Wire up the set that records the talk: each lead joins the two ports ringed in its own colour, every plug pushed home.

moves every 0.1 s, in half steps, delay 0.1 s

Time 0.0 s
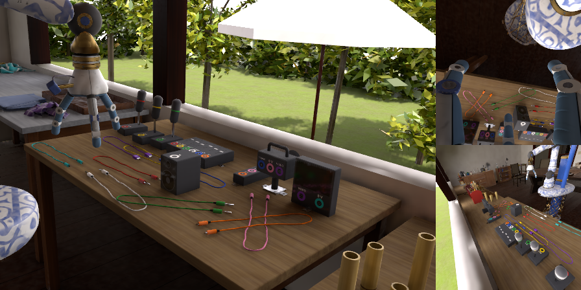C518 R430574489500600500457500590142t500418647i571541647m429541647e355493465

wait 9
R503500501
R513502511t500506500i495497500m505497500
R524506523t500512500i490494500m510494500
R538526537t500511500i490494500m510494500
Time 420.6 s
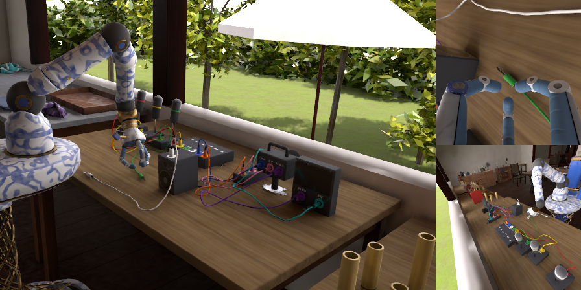C518 R437647620529584453455555571027t500478632i518510632m481511632e423529602

hold
hold
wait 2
R503510496502504499500
R503522494502508499500e516520496
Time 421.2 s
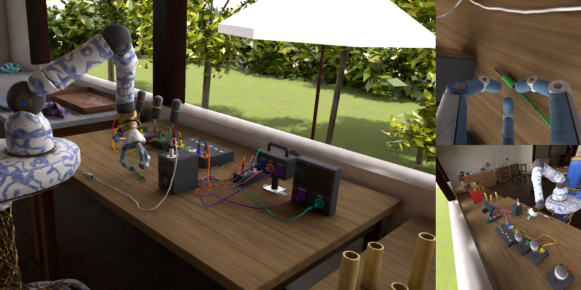C518 R437648620529584453456555571027t500478632i518510632m481511632e423530602

R503526494500508500500
R503524494500506500500
R501520497
R500516500
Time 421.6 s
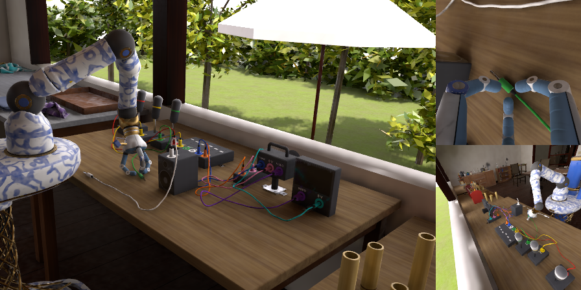C518 R438653618526584452460555574027t500478632i518510632m481511632e426534602

R500510500m500501501
Ri500503501
R501508497500500500500i500505502m500504502
hold
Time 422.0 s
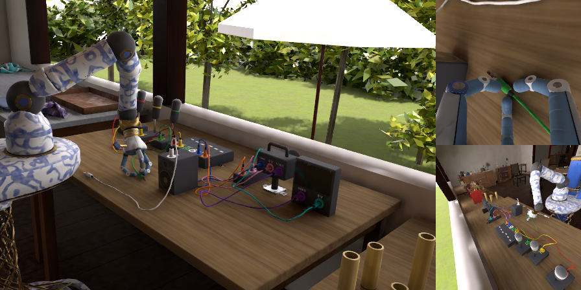C518 R437654619526584453460554574025t500478632i518507631m481508631e426534602

Ri500506502m500505502
R502508495
R501506493t500503500i498504502m502503502
Rt500505500i496501501m504500501
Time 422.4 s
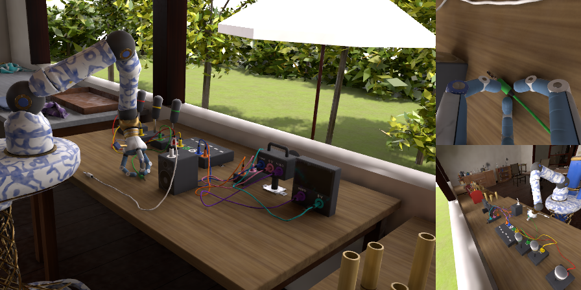C518 R437654618526585453460553574026t500479632i518509632m481509632e426534601

Rt500505500i496500501
Rt500504500i496499501m505499501
Rt500499500i496499500m505499500
Ri496499500m505499500
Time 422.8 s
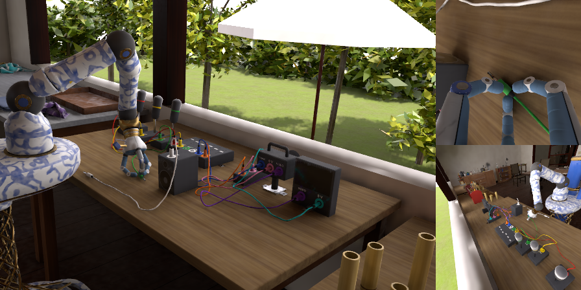C518 R437654618526584453460554574017t500483632i514507632m486507633e426534602

Ri496499501m505498500
Ri496500501m500501500
Ri495500501
Ri495499500
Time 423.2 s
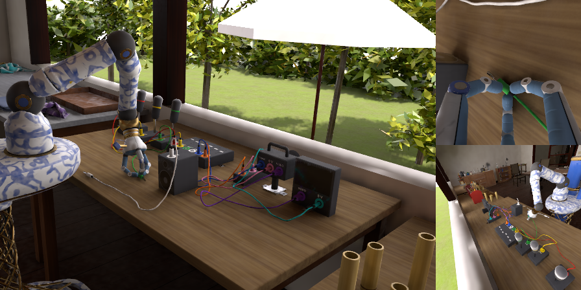C518 R437654618526584453460554574014t500481632i511504633m487505632e426534602

Rt500502500i497500498m504500499
Rt500504499i496500497m506498498
R503504496
R501492497
